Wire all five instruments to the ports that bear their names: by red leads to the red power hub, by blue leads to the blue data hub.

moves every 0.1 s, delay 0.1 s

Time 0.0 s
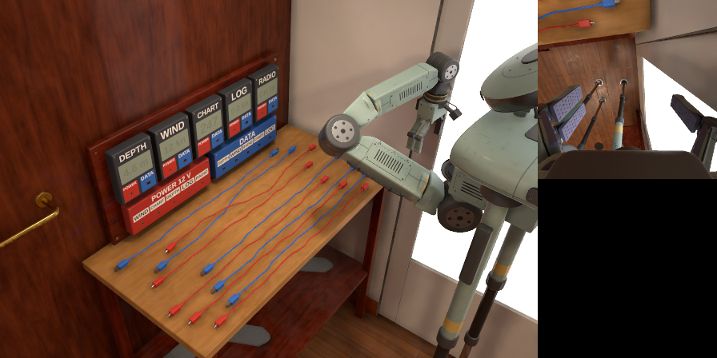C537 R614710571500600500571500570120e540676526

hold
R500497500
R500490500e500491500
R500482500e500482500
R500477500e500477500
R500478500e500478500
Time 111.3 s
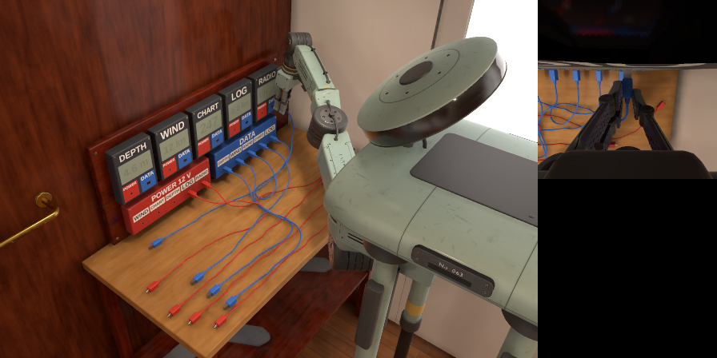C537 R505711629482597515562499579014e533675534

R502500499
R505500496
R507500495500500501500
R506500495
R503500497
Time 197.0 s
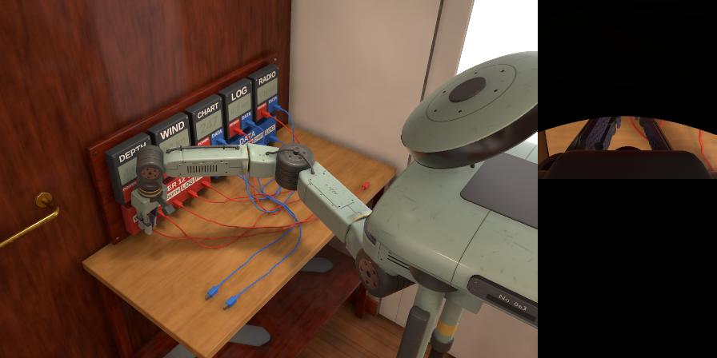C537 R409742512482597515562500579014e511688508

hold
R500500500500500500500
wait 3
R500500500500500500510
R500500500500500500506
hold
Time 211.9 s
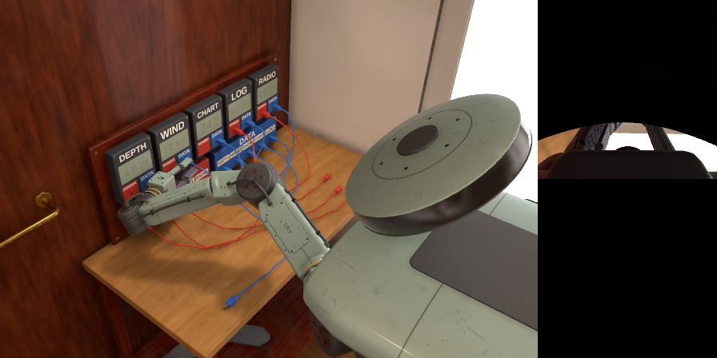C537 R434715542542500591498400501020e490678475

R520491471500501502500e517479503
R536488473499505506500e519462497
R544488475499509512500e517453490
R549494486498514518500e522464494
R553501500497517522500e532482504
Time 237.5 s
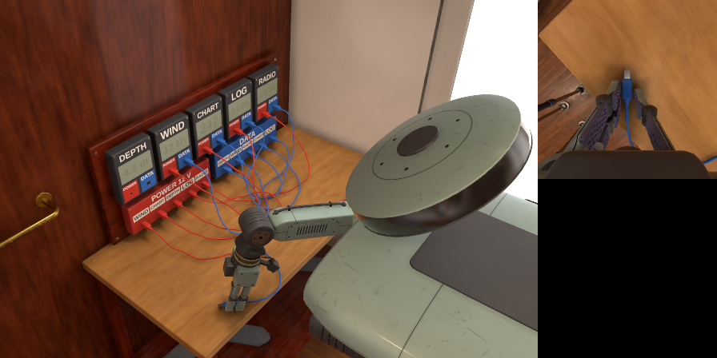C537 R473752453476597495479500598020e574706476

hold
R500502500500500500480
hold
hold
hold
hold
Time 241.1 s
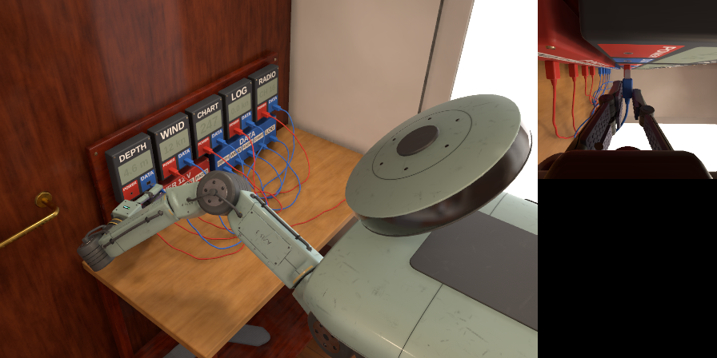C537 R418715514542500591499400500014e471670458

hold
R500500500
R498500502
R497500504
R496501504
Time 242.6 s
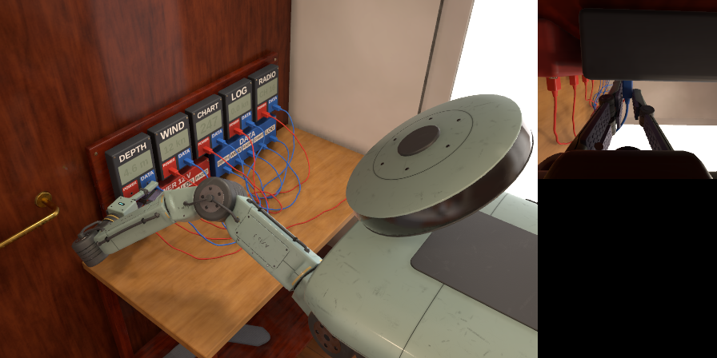C537 R414715517543500590498400501014e469675458

R493501507
R492501508
R492500508
R492500508
R490500509
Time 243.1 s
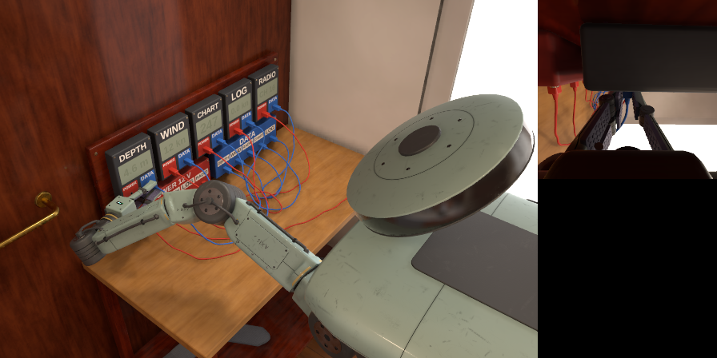C537 R413715518544500590498400500014e468677457

R499501501500498500500
hold
hold
hold
hold
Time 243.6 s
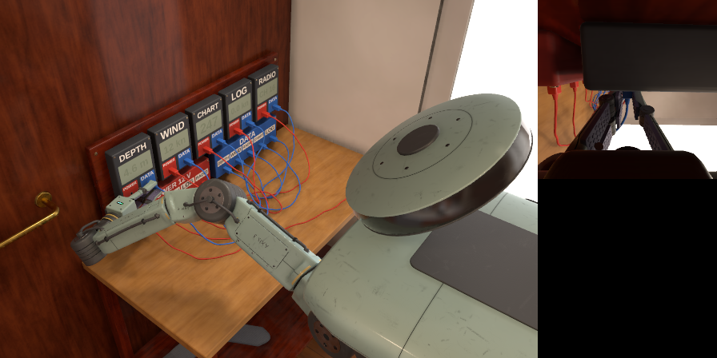C537 R414715518543499590498400500014e469676458

hold
R500501500500500500500
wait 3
R500500500500500500510
R500500500500500500506
hold
R500500500
R499499497
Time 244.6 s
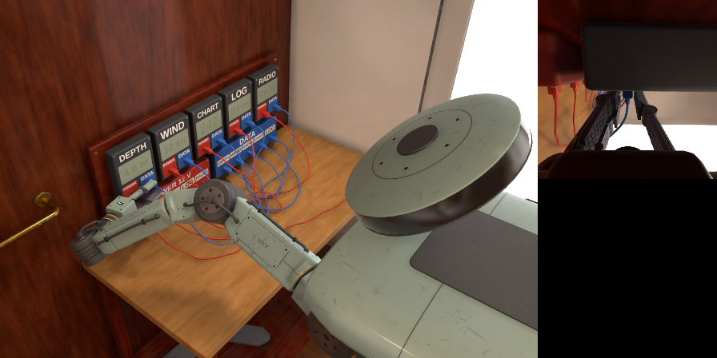C537 R414715518543499590498400500020e469676458

R495498487499498500500
R496497477e497488492
R512495470500500501500e500471487
R530492470500502502500e507457486
R543490473500504505500e514453488
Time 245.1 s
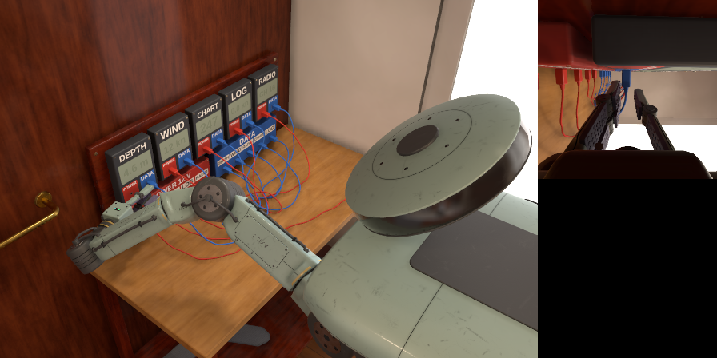C537 R416714508541500591499400500020e469665454

R549493480500507508500e518460493
R546498493499509510500e520473502
R528501501499507507500
hold
R500500500500502501500
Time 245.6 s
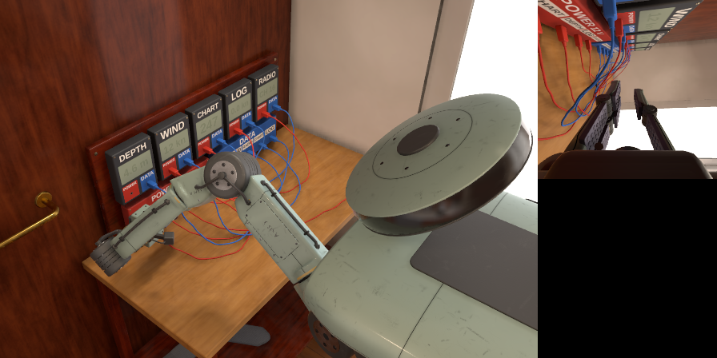C537 R435711502549506587511401501020e477653453

hold
hold
R508501509499500501500e509499508
R517501519498500502500e520499517
R526500529495502504500e532498525
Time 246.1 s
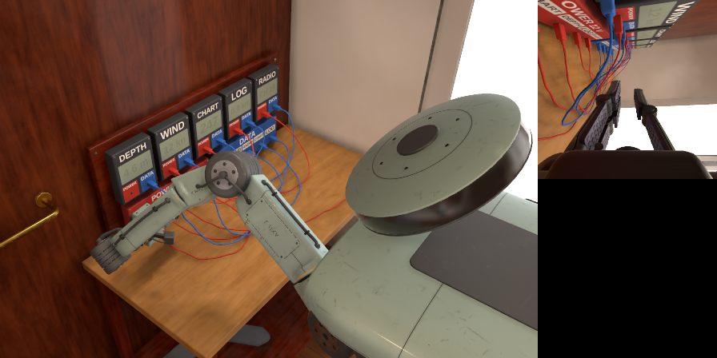C537 R437712505550507586513401501020e481653457

R530501534491503508500e542497528
R534502538487505513500e551496529
R536502540484506517500e558497528
R536502540483507518500e561505527
R537502541483507519500e563515528
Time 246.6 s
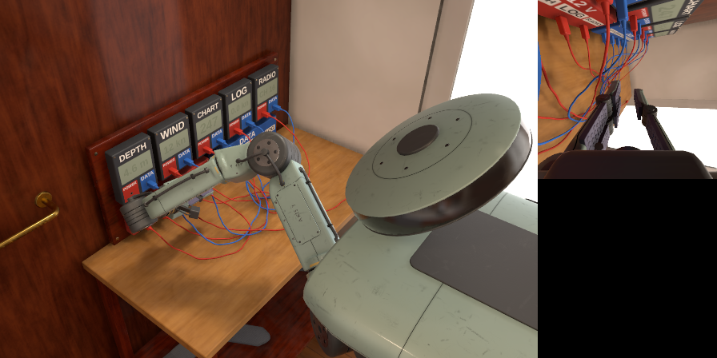C537 R454712523552536577534408520020e508653472

R537502540484508519500e558516521
R537502539485509520500e553519517
R539503537486509520500e550519512
R542504534487510521500e547516508
R545505530488511521500e545513503
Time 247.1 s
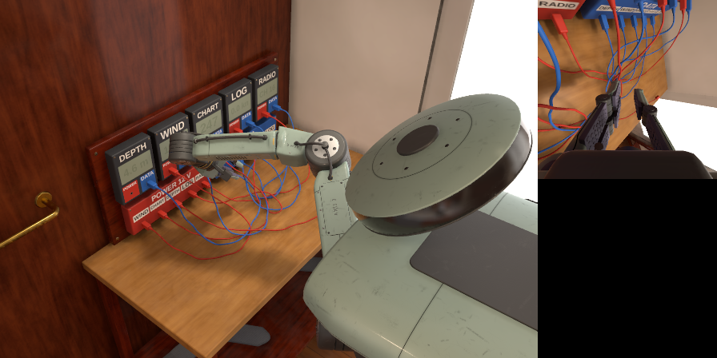C537 R474714544542573554568435535020e535662480

R546507526489512521500e543513501
R549509522491514521500e543515499
R549509517493515520500e542515497
R551510513495517518500e542515494
R552511512496519517500e540515492
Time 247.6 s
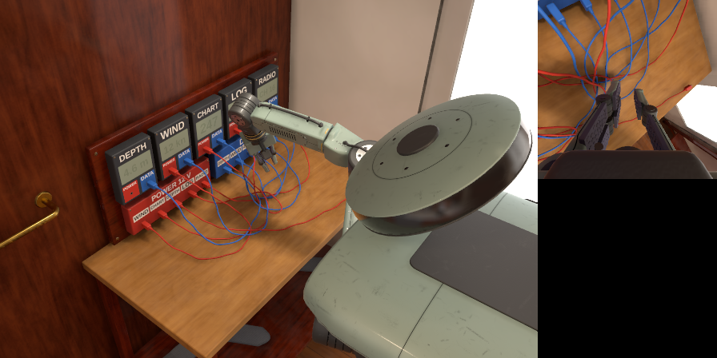C537 R499717556520593531593472523020e558670479

R552511511497522516500e536515491
R552511511499523513500e532513490
R552511511500524509500e527510490
R552510511501525507500e522508491
R553510510501526504500e517506492
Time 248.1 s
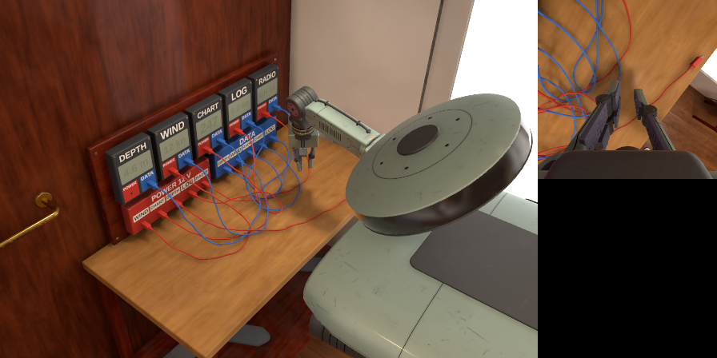C537 R527723562508597523598496482020e574676474

R554510511501527502500
R553511511501527501500
R552512510500526501500
R549514510500522500500
R544516509500518499500e501506501
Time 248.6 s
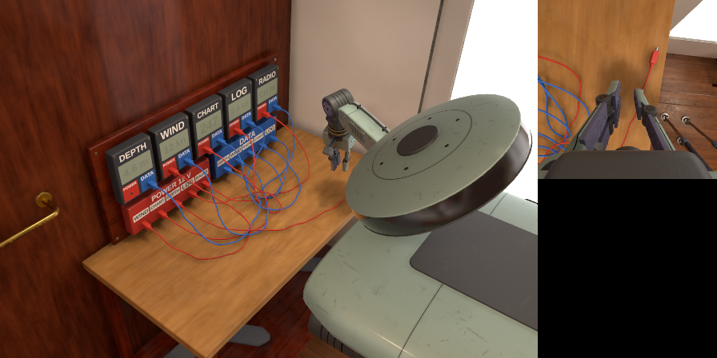C537 R556729568514597518579500438020e578681472

R535520507501512499500
R527522505501507499500
R517522504
R509519502
R503511501
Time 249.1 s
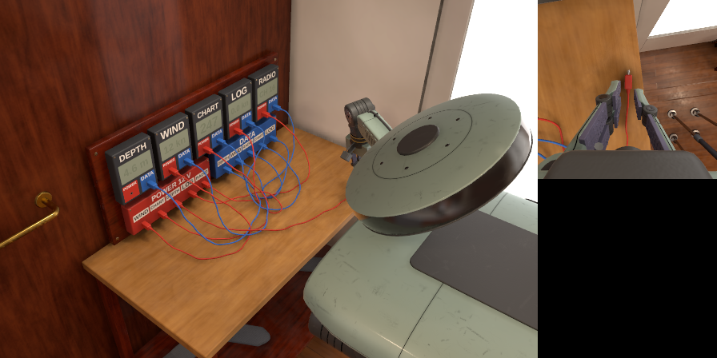C537 R570740571518597516568500427020e579686473

R500503500500500500500
R499500500
hold
R500502500
R500508500
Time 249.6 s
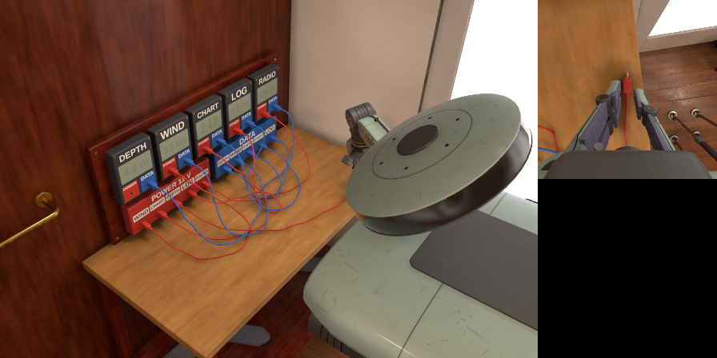C537 R571742571518597516568500427020e579687473

R500516500500501500500
R499519500
R499518500500501500500e501506500
R500514500e501503500
R500511500
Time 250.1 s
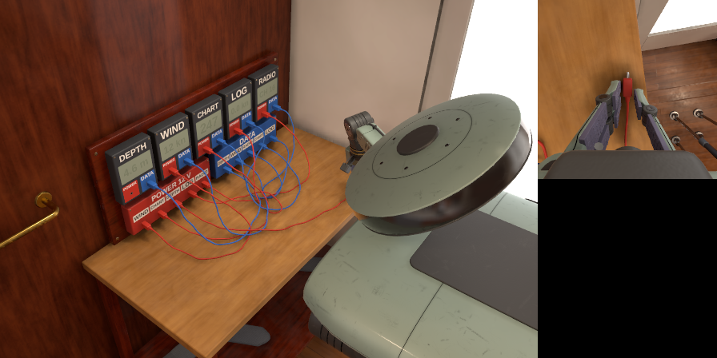C537 R571750571518597516567500426020e580690473

R500506500
hold
hold
R500502500500500500480
hold
hold
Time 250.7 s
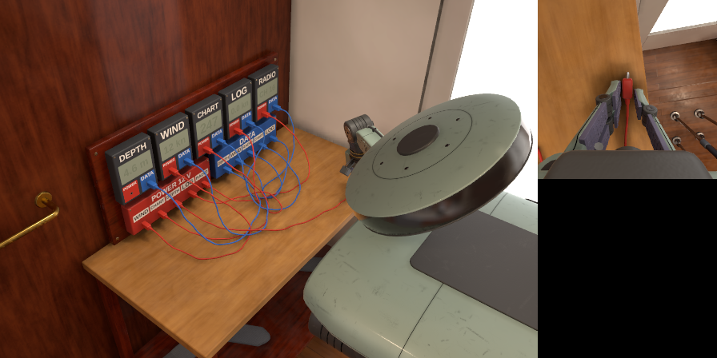C537 R570752571518597516567500426017e580691473

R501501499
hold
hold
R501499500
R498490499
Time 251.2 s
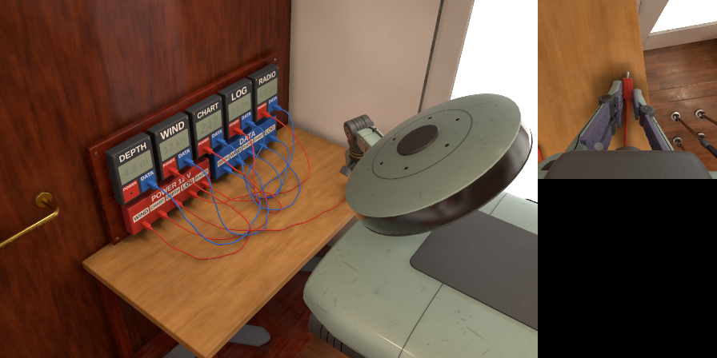C537 R570752571518597516567500426014e580691473

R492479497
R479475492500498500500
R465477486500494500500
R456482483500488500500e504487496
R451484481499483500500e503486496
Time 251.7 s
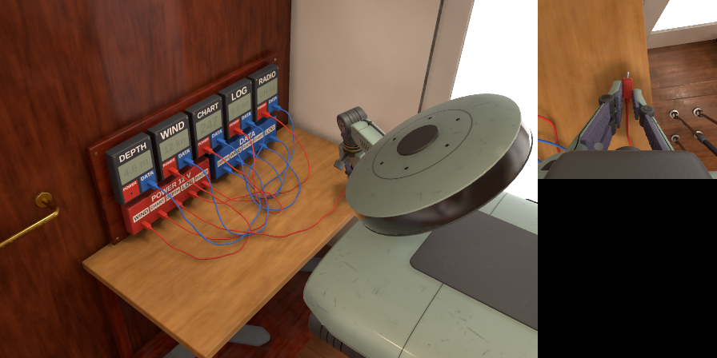C537 R560742567517597518571500430015e582685471

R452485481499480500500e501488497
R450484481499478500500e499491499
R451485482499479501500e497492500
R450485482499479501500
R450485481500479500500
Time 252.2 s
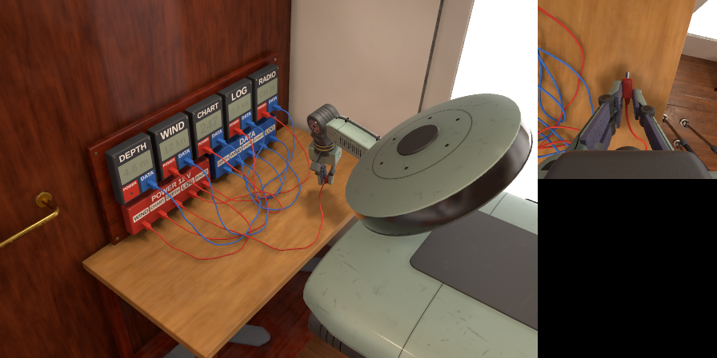C537 R534733557510597522592500461014e581680470

R449484480500478500500
R451484480500479501500e489492505
R452484481499479501500e487491506
R451483480499478500500e485492507
R451484479500478500500e483494508
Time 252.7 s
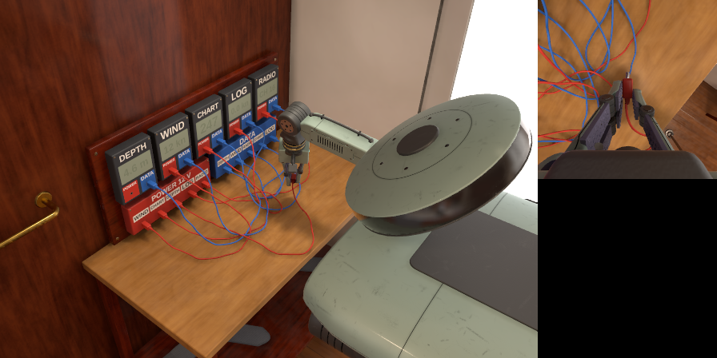C537 R507725546500597524600500499014e574676473

R451484478500479500500e482494508
R453484478500479500500e479495509
R451483478500479501500e478495509
R452483478500479501500e477494508
R452483478499479500500e474494508
